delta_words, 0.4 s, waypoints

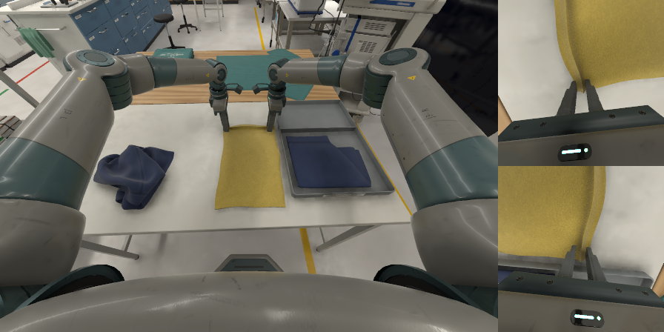R 100 548 621, -5 100 1, 0 -1 100, 24. L -109 548 619, 6 100 -1, -1 0 -100, 21. Base. Head 0 54. Camera 1384, 0 82 58, 100 0 0

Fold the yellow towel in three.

R down 4 tipaway 0 close 8 L left 1 down 3 tipaway 0 close 2 B500500500
